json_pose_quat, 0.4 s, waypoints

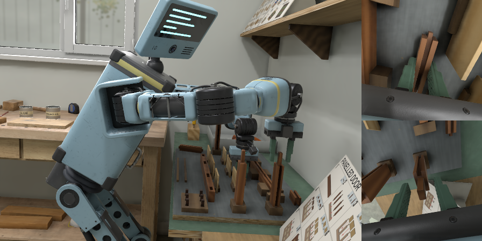R 562 -278 206, 0 0 -100, 100 1 0, 41. L 499 -10 42, 0 0 -100, -100 -1 0, 21. Base. Camera 226 -1318 504, 1 98 -18, 100 0 6
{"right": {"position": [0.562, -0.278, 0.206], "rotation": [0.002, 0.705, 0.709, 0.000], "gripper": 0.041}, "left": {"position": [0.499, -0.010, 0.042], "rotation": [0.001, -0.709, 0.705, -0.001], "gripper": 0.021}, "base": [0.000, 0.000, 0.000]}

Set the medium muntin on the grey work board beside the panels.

{"right": {"position": [0.562, -0.278, 0.176], "rotation": [0.001, 0.705, 0.709, 0.000]}, "left": {"gripper": 0.035}}
